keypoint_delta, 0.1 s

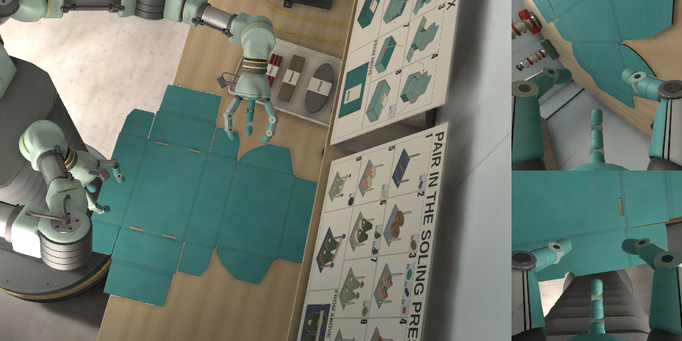R -306 1529 508, 42 89 -16, -74 23 -63, 74, tips 0 -45 147, 39 23 147, -39 22 147. L 38 1495 649, -7 56 -82, 0 83 56, 74, tips 0 45 146, 39 -22 146, -39 -22 146. Base. Camera 1593, 3 94 35, 100 -4 0

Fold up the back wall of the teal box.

R483507528510492500509495488t500500500i500500500m500500500 L500500499499503504500496498t500500500i500500500m500500500 B500500500
